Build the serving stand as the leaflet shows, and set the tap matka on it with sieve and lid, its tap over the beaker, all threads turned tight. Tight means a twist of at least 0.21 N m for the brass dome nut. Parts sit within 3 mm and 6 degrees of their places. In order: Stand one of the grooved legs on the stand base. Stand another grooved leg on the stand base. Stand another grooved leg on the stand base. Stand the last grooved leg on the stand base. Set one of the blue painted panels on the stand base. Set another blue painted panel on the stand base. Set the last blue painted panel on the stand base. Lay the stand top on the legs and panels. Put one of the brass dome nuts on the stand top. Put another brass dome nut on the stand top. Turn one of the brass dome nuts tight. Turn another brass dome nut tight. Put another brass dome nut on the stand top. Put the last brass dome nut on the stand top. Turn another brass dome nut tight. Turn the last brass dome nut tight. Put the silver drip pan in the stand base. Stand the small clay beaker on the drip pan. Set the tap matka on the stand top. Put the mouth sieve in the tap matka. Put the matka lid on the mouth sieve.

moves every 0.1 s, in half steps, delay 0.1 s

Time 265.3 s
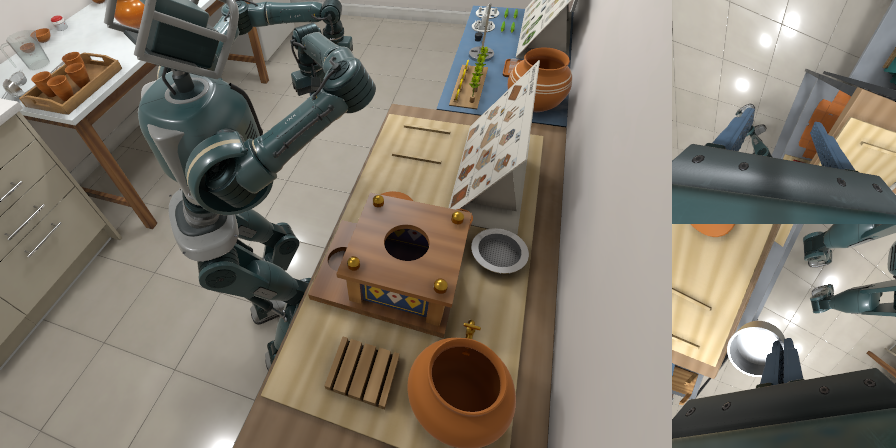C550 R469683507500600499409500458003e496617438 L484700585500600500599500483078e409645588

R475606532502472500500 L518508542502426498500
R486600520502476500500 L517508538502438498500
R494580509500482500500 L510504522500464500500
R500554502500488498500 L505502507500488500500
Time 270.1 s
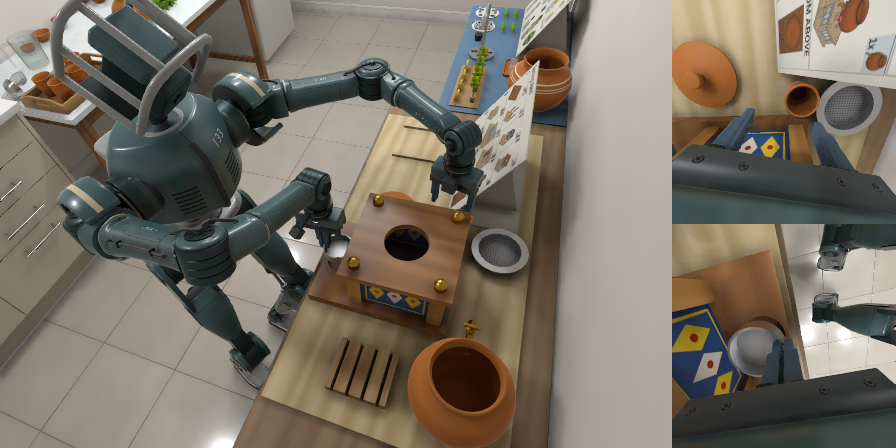C550 R474712410500600499406500534003e435634350 L555701428500600500582500443078e510647488

hold
R502516500 L518510500
R504532501 L536520501
R506538501500500498500 L541524500
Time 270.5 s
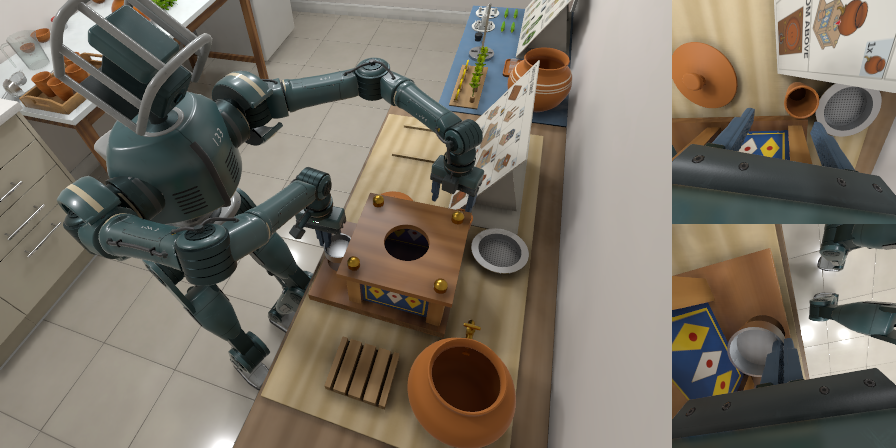C550 R474715410500600499406500534003e436636351 L558703428500600500582500443078e511647486

R506534501 L535520499
R504528501 L520512500
R502520500
R500518500
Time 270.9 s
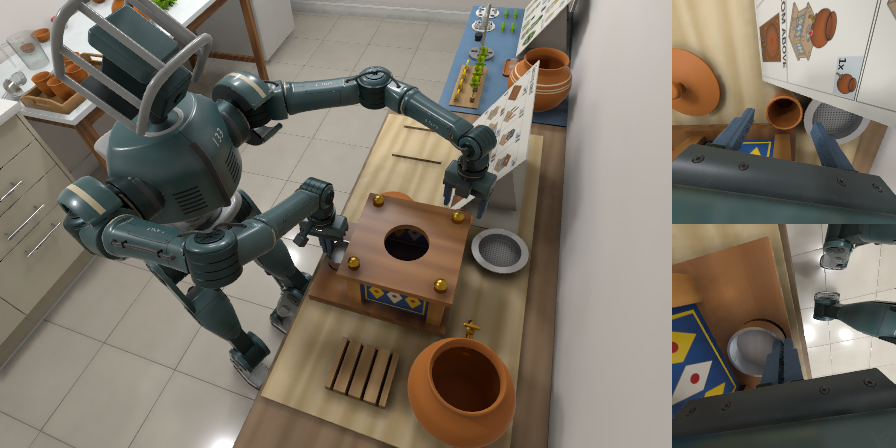C550 R475722410501600499406501534003e437639352 L564706428500600500582500443078e511649482

R498520500
R500522500
R500520500
R500512500
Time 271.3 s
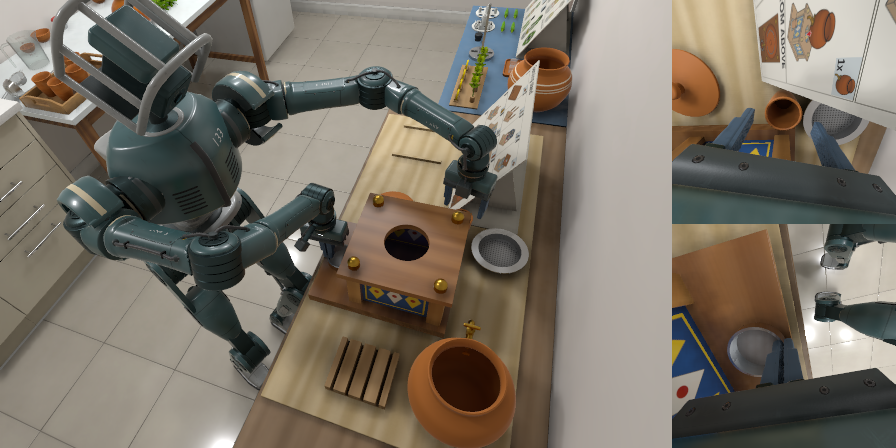C550 R475725410501600499406501534003e437641352 L564706428500600500582500443078e511649482

hold
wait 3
L502502500
hold
hold
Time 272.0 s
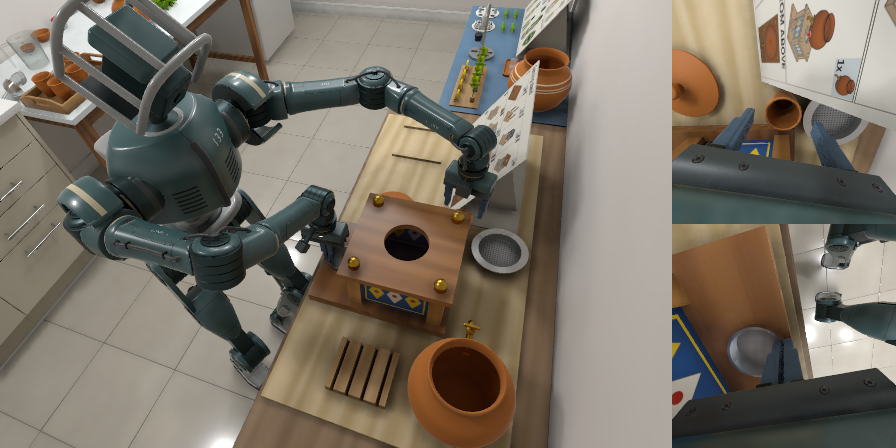C550 R475727410501600499406501534003e437642352 L564706428500600500582500443078e511649482

hold
R500502500 L500522500
L500544500500502500500
R500500500 L500552502
L502546500
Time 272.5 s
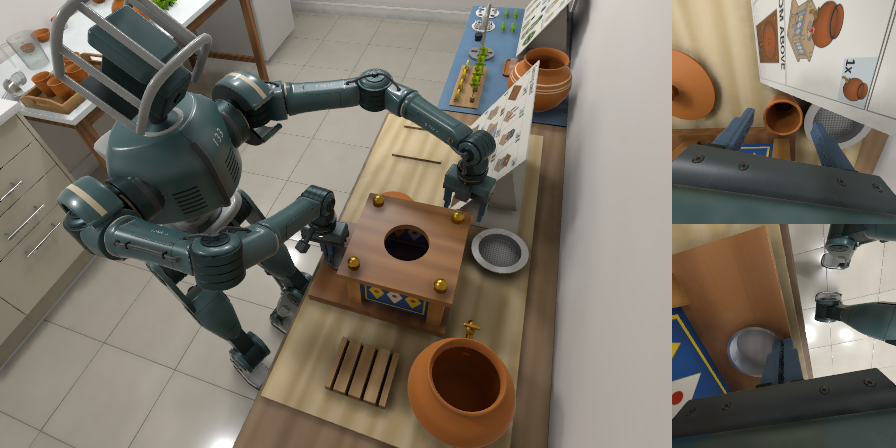C550 R475727410501600499406501534003e437642352 L564711428500600500582500442078e511651482

L500538500
L500528500
L500516500
R500500500502500500513 L500506500500500498493
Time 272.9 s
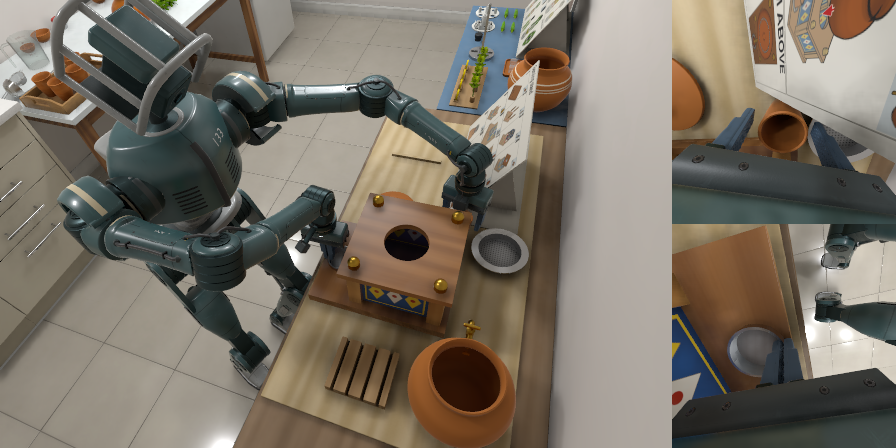C550 R475727410501600499406501534003e437642352 L564719428500600500581500442078e511655481

hold
R500500500500500500500 L500500500500500500493
L500498500500500500493
L500500500500500500493
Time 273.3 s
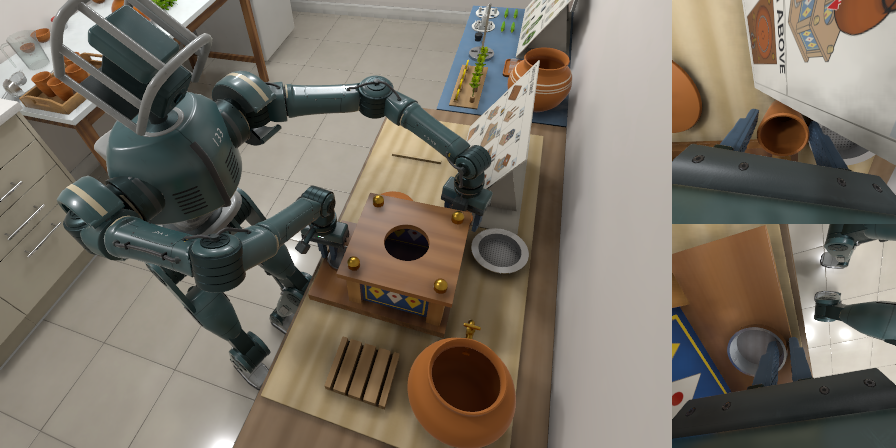C550 R475727410501600500406501534016e437642352 L564720428501600500581499442067e511655481

L500500500500500500493
L500500500500500500493
L500500500
hold
L500500500500500500493
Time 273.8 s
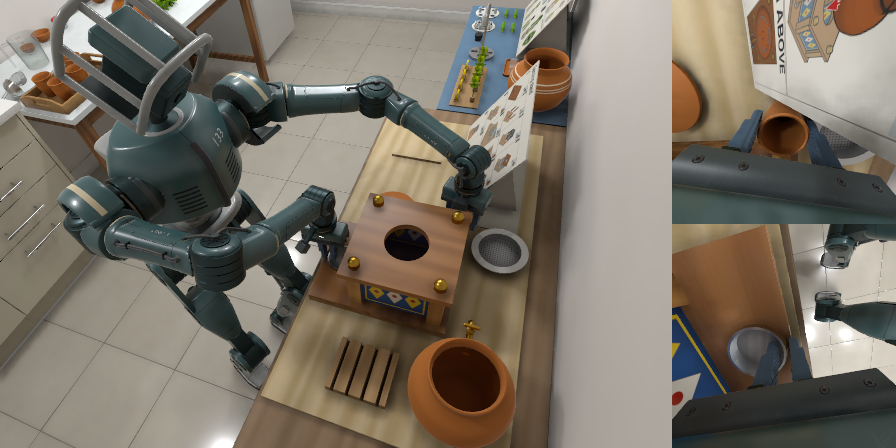C550 R475727410501600500406501534016e437642352 L564720428501600500581499442058e511655481

R500498500 L500496500500500500504
R500480500 L500476500
R496458499 L500448500
R478440488 L500414500500508500500
R458432474 L498390502500518500500
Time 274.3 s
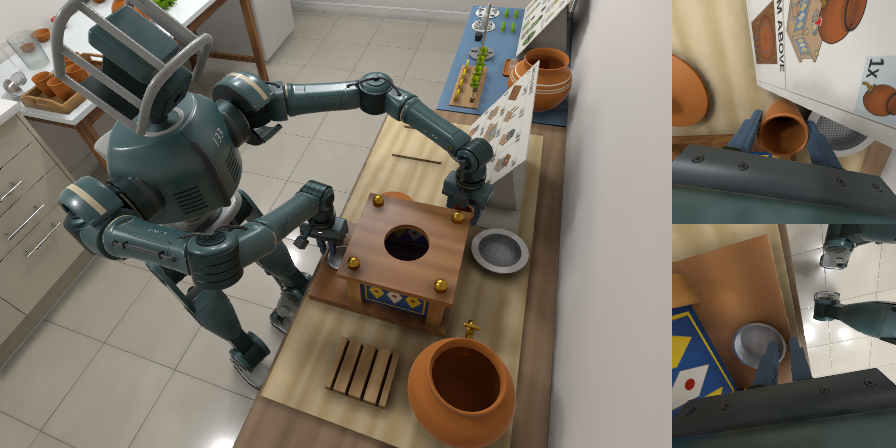C550 R474721410501600500406501534016e436639351 L564713428501600500581499441058e511653482

R436446453 L495378503500522500500
R421464436 L492374509500524500500
R424474420e431466423 L487376514500528502500
R434476412 L477382522500530500500
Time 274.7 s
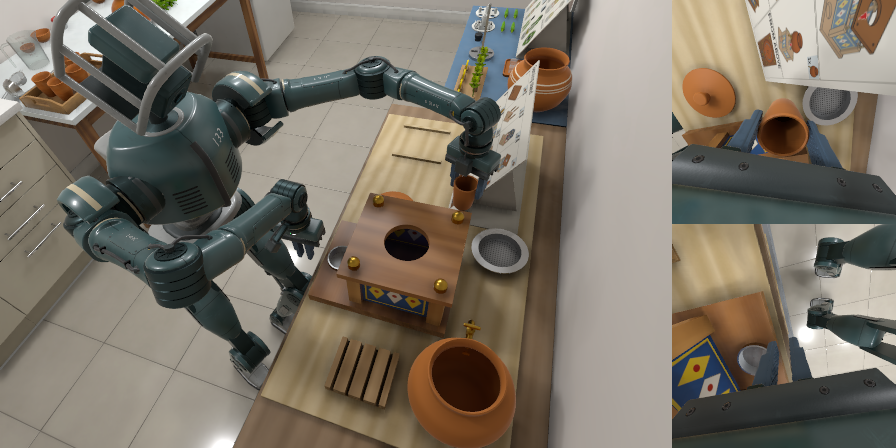C550 R460710399501600500406501534016e427630339 L563686430501600500570499428058e511643484

R443476405 L453410542502530500500
R451476399 L426442557502530500500
R464474393 L399472546500530502500e476498589
R474476391 L380492521500532502500e475502577
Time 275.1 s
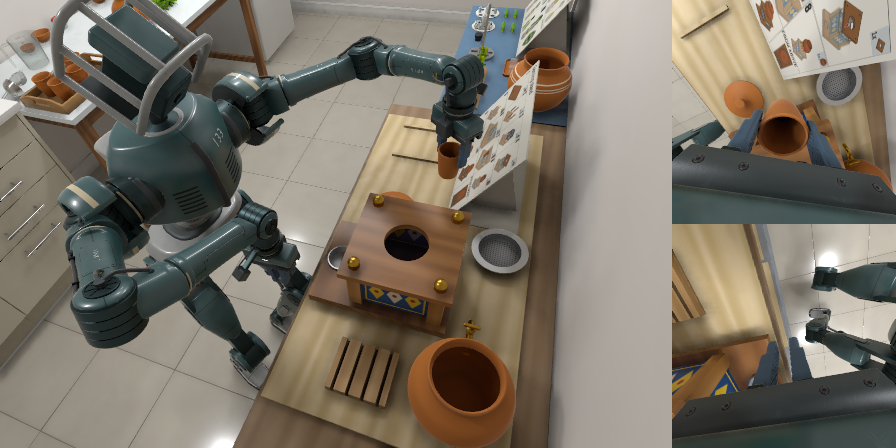C550 R449704378501600500406501534016e408626322 L551669439502600500552499414058e508636494

R484478395500500502500 L372502497502532502500
R492482407 L371502483502532502500
R500486429e454498485 L373502473500534502500
R503490452 L374502465500534502500
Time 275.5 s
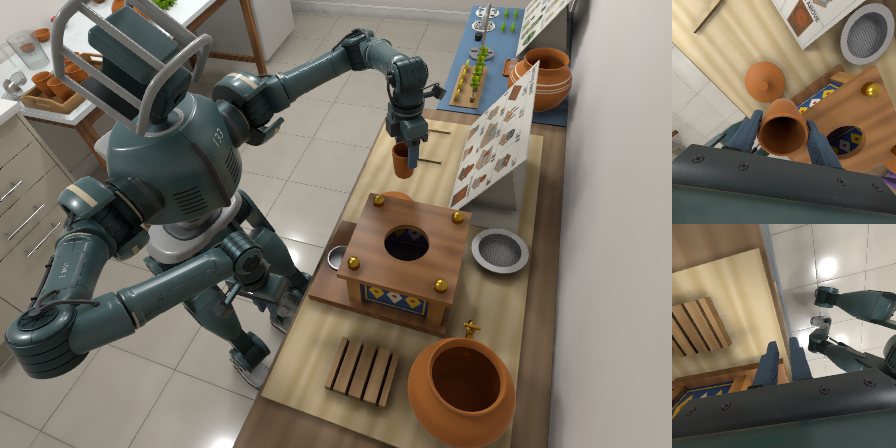C550 R446700357500600501406500534016e389627312 L524669438502600500529500404058e504637507

R503494476 L376502457500534502500
R500500492 L382502446500532502500
L393502430500532502500
L406506416500532502500e520472408
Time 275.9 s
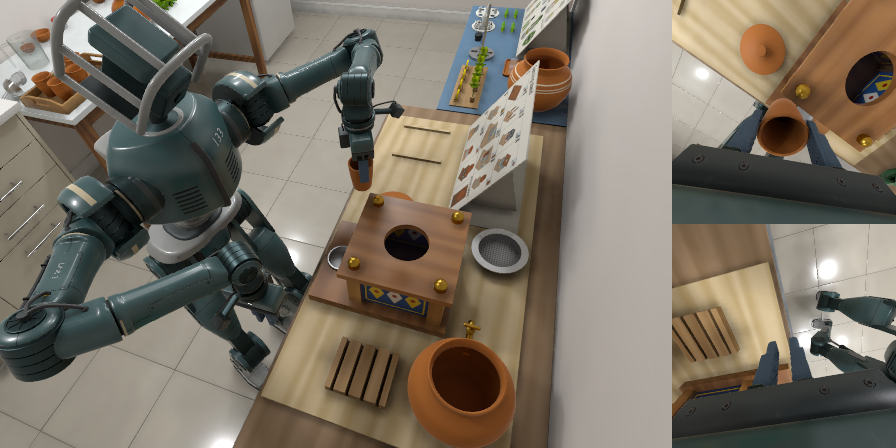C550 R446699352500600500406500534016e385626311 L498669428502600500505500400058e505635502

L434534410500530502500
L464566415500528502500
L481600439499528504500
L490618466500526502500
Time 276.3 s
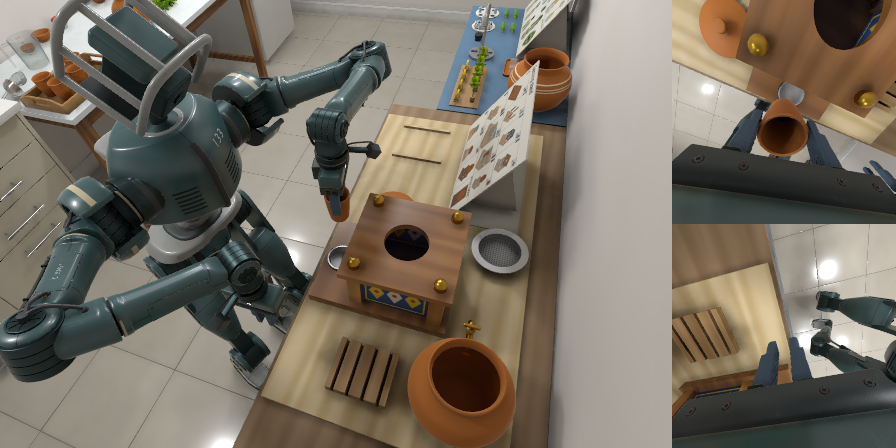C550 R446699352500600500406500534016e385626311 L487678411502600500482500402058e509633483

L493622482498524502500
R500500500 L496612491498520502500
L499586496500512500500e503534494
L498560500500506500500
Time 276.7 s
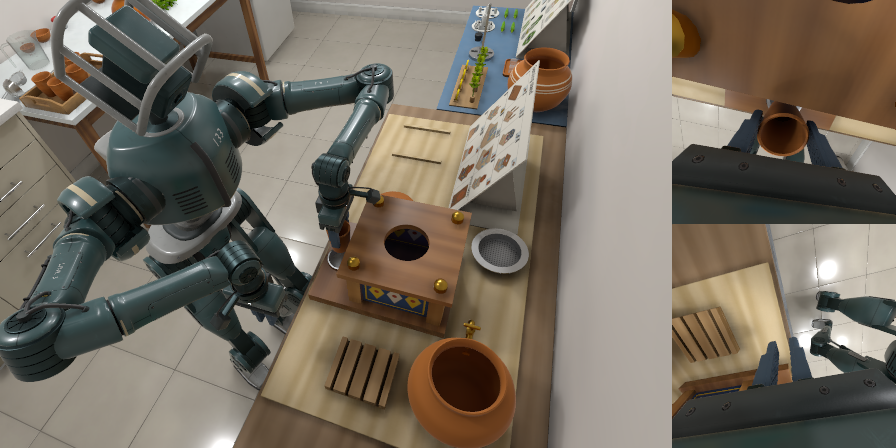C550 R446699352500600500406500534016e385626311 L486703407501600500466500406058e511644478

L498530500
hold
hold
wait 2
L502502498
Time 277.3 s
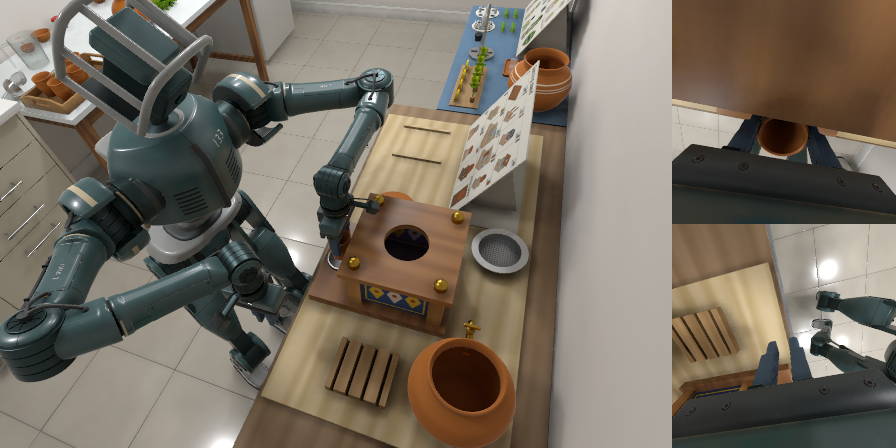C550 R446699352500600500406500534016e385627311 L485709407501600500465500406058e511647478

L503506496
L501510496
L498514498
L500518500
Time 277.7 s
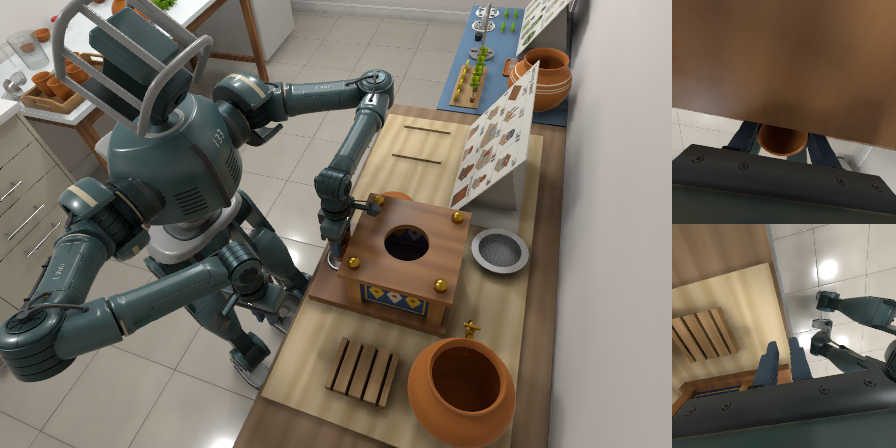C550 R446699352500600500406500534016e385627311 L486710406501600500465500406058e511648477

L500520502
L500520502
L500520500
L500518500
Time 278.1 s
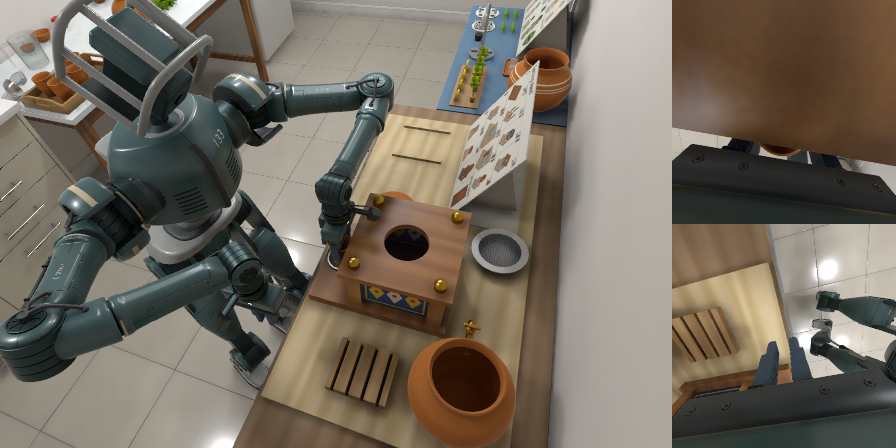C550 R446699352500600500406500534016e385627311 L486715407501600500465500406058e511650477

L500516500
L500510500
hold
hold
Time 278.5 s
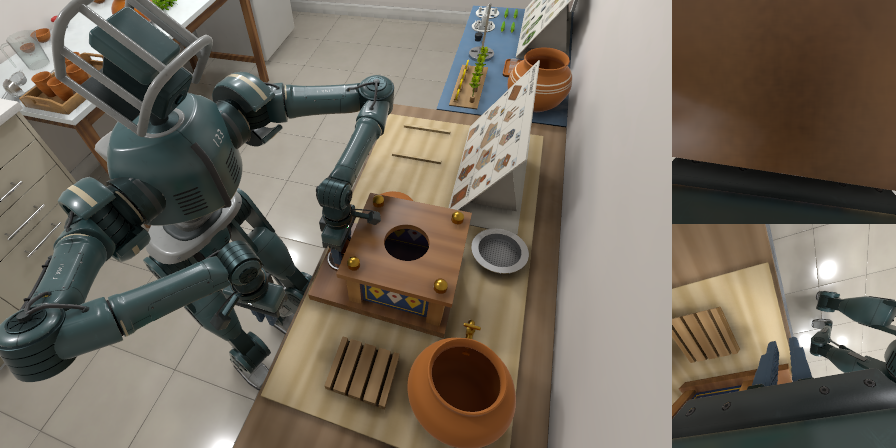C550 R446699352500600500406500534016e385627311 L486717407501600500465500406058e511652477

L500500500500498502500
L500500500500498502520
hold
hold
hold
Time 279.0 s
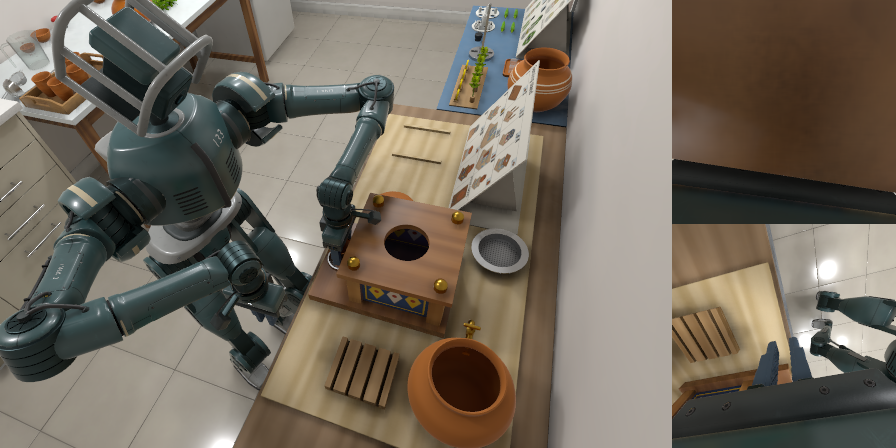C550 R446699352500600500406500534016e385627311 L486717407500600500466500406070e511652477

R498500498500500500540 L500496500
R489498482500500500540 L500476500
R477494461500502500540 L498450500
R461490437500504500540 L490422508
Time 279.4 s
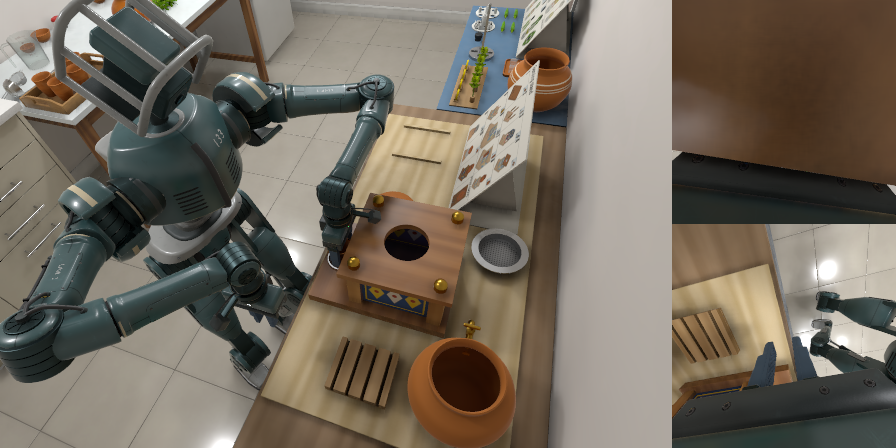C550 R445699351500600500406500534028e383627311 L486715407500600500466500406078e511651477

R448488421500506500537e413506487 L479404522
R440486409500508500500e402512491 L466404538
R439484405500508500500 L458416547
R438486400500508502500 L461438541
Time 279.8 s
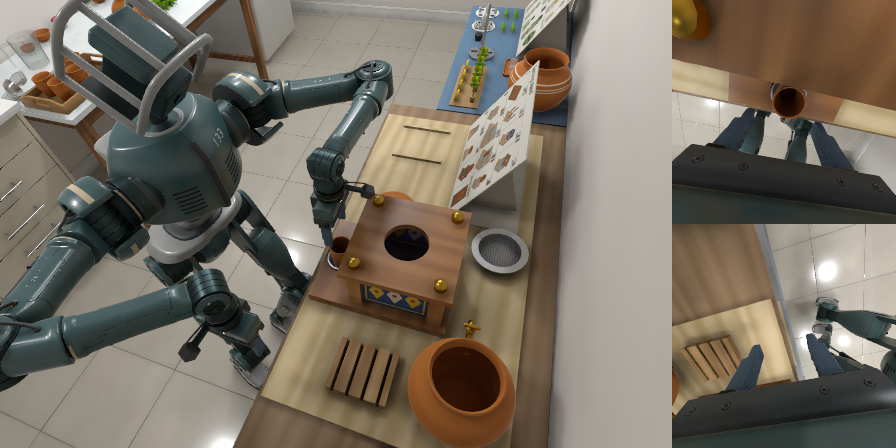C550 R435696334500600500407500538064e365629308 L482696411500600499466499406078e511642481

R438484400498508502500 L474458528502500500500
R438486400498508502500 L487480514
R438484400500510502500 L495494505
R438484400500510500500
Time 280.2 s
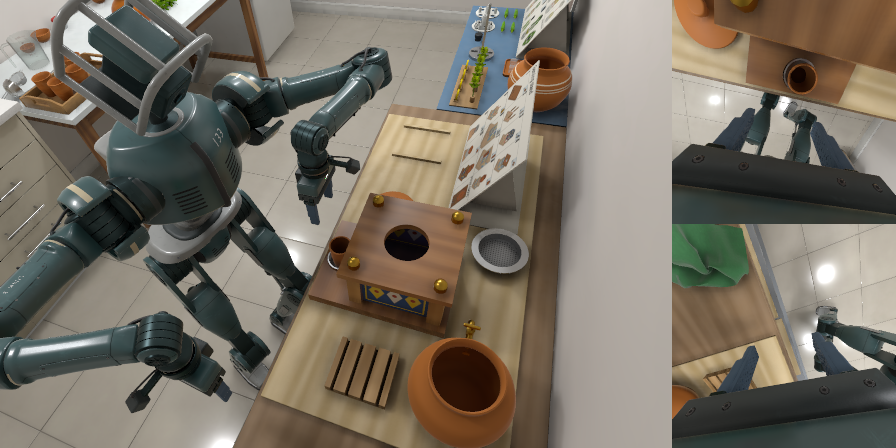C550 R421693313500600500410500543074e346637309 L475687418500600500466500406078e510637484

R438484400498510500500e457516514
R438484400498510502500
R440484401498508502500
R440486401500508502500
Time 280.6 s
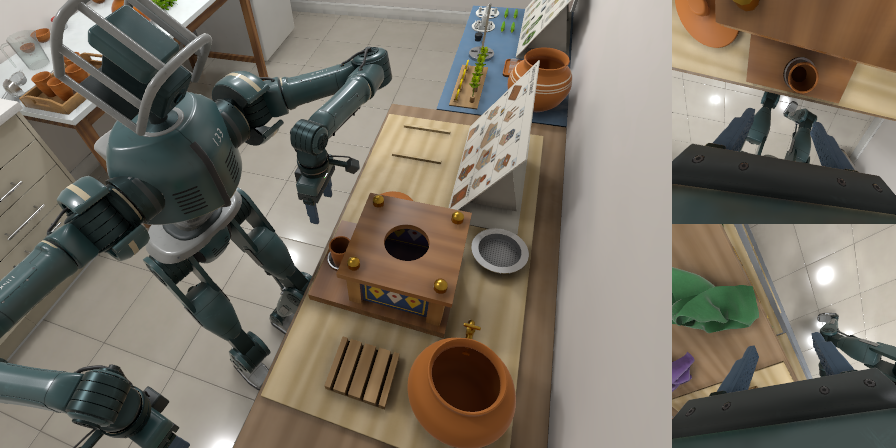C550 R408690292500600500413500550074e336641312 L475686418500600500466500406078e510637485

R438486400500508500500
R438484400498508500500
R440484401498508502500
R445486408498508502500
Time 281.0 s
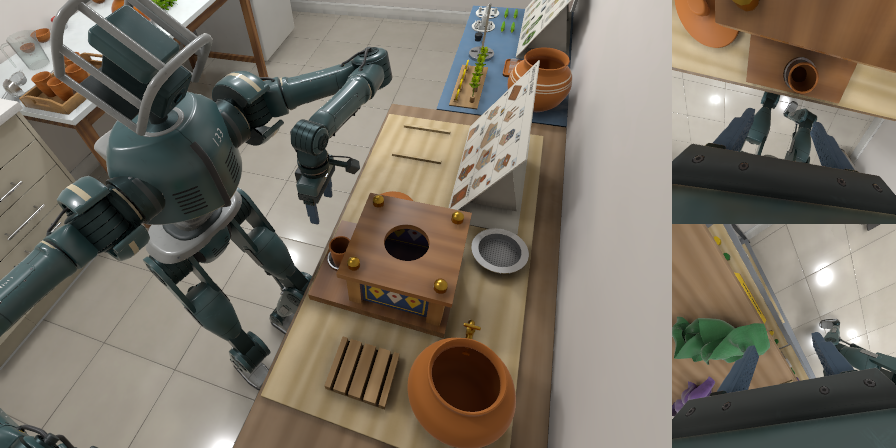C550 R394686270500600501417500555074e333643313 L475686418500600500466500406078e510637484

R451488417498506502500e522480494
R462490435498504502500
R476490457
R490494478498502500500
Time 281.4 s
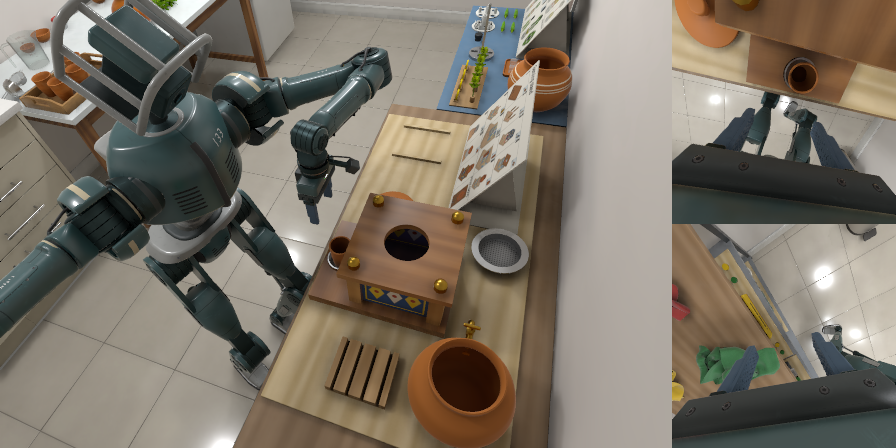C550 R383684253500600501419499559074e337640312 L475687418500600500466500406078e510637484

R500498492
R500500498
hold
B500500501
B500499505
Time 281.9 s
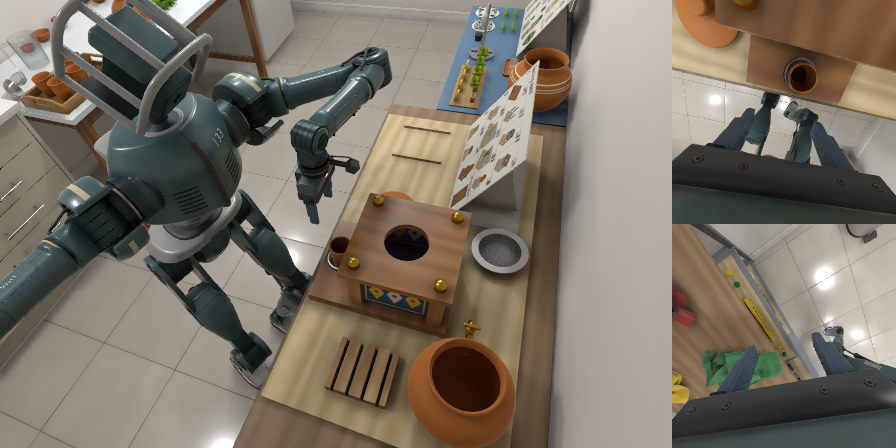C550 R381683250500600500420500560074e339639311 L475686418500600500466500406078e510637484

B499498513
B499497522
B499495531
B499493540
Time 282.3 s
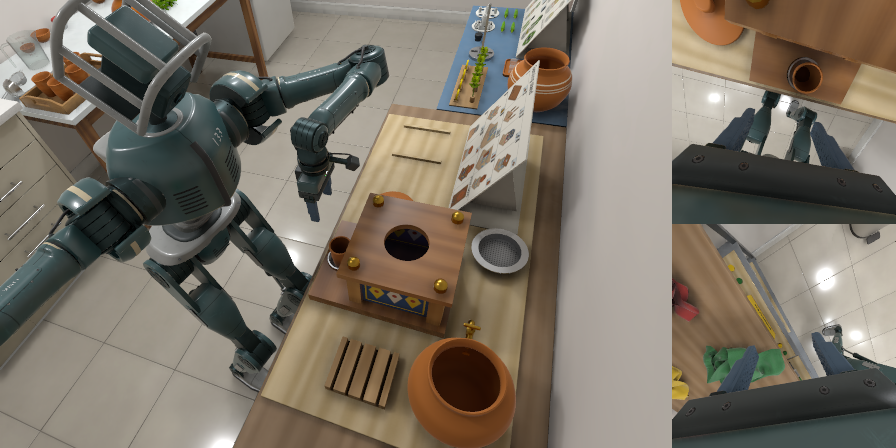C550 R388683249500600500418500557074e343639309 L475686420500600500469500405078e508637488

B498492549
B498491556
B498490562
B498489568
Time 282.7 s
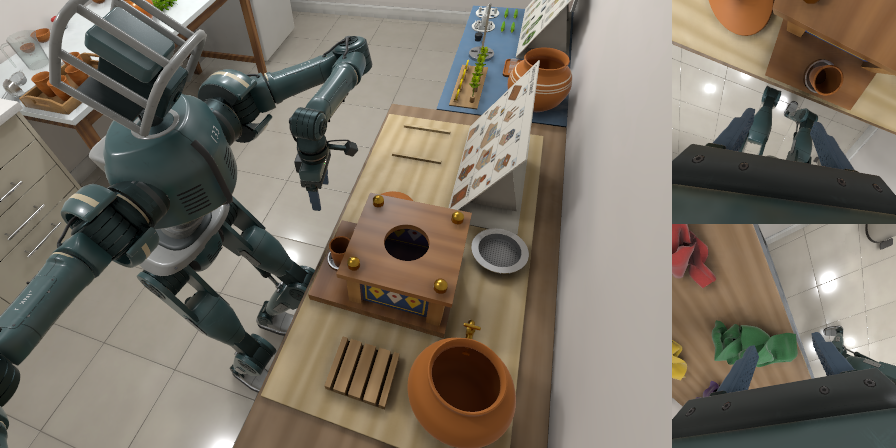C550 R411683249500600500410500545074e359639301 L474686430500600500483500401078e497637502

B498488572
B498487576
B498487580
B498487581
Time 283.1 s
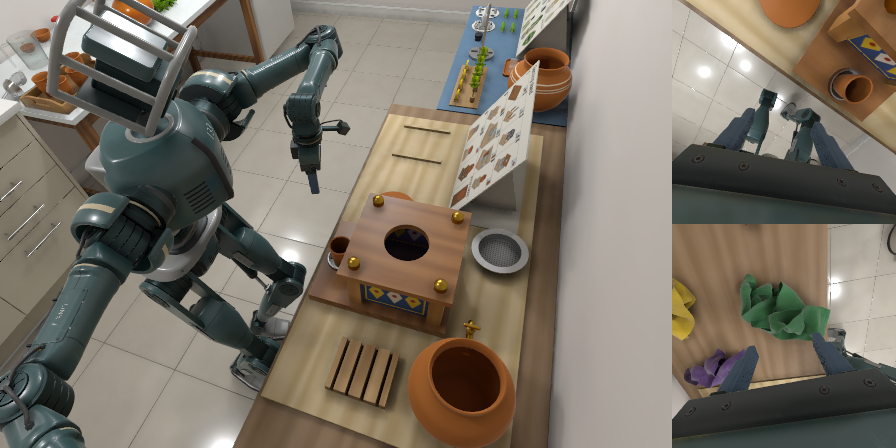C550 R448683254500600500403500524074e385639294 L470686445500600500504500400078e477637520

B497487581
B497487581
B498487580
B498487578
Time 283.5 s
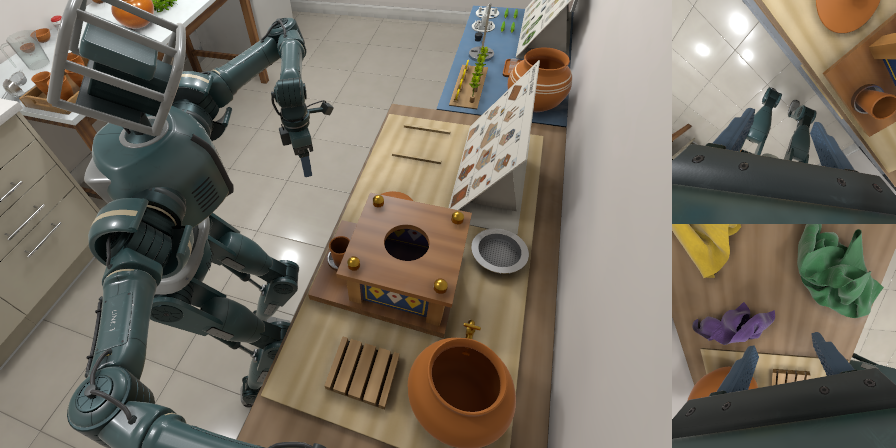C550 R487683269500600500400500500074e416639293 L462686460500600500529500404078e449637534

B498488574
B498489569
R500498500500500500500 B498490564
B498491557
